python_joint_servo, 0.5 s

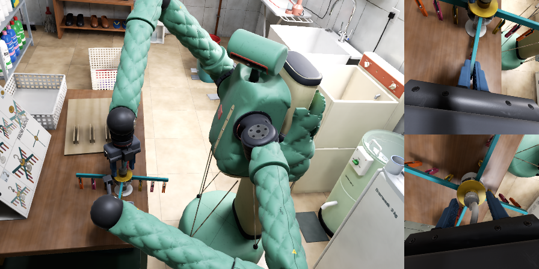R joints 138 -6 -122 101 -40 55 139, 573 268 949, 0 0 -100, -88 -47 0, 56. L joints 67 83 -61 117 -53 79 -65, 591 404 914, -8 -65 -76, -99 13 0, 7. Torso joints 486. Base. Camera 559 1081 1770, -23 -75 -62, -97 19 13
right.servo_j([2.408, -0.110, -2.129, 1.768, -0.693, 0.967, 2.424])
right.gripper.move(0.056)
left.servo_j([1.178, 1.446, -1.061, 2.044, -0.925, 1.378, -1.137])
left.gripper.move(0.007)
torso.move(0.486)
base.move(0.000, 0.000, 0.000)

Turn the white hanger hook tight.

right.servo_j([2.230, -0.021, -1.962, 1.766, -0.936, 1.127, 1.568])
left.servo_j([1.177, 1.447, -1.061, 2.043, -0.924, 1.378, -1.139])
left.gripper.move(0.000)
